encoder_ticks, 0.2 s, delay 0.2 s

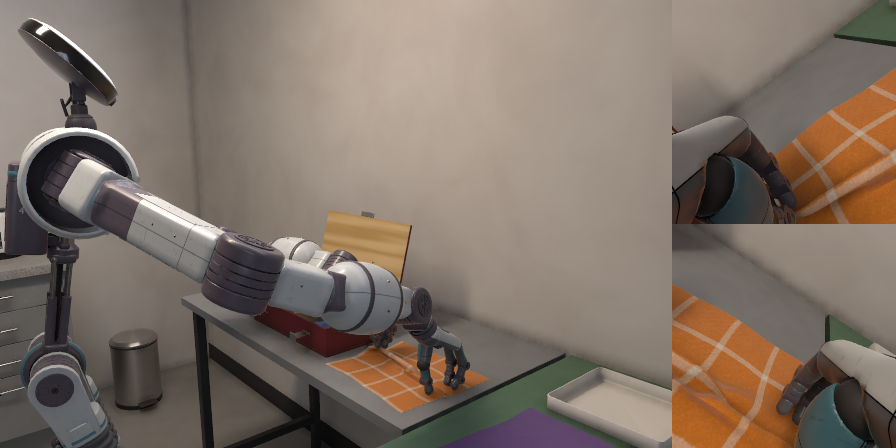R joints 65 64 -78 81 63 -35 23, 733 -501 862, -1 0 -100, 100 7 -1, 46, tips 21 25 153, 30 91 155, 6 91 154. L joints 65 -2 -75 70 17 -80 74, 726 -249 880, 0 1 -100, -100 -7 0, 0, tips 20 -51 151, 29 -66 154, 6 -65 152. Torso joints 561. Base. Camera -75 -1516 1493, 46 87 -18, 88 -47 -3
2785,2772,1166,2971,2769,1648,2311,46,21,25,153,30,91,155,6,91,154,2783,2023,1191,2844,2243,1134,2889,0,20,-51,151,29,-66,154,6,-65,152,561,0,0,2048

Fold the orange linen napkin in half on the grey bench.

2782,2768,1166,2965,2769,1653,2309,46,21,25,153,30,91,155,6,91,154,2784,2022,1191,2841,2244,1135,2888,0,23,-66,145,29,-54,149,6,-63,151,560,0,0,2048
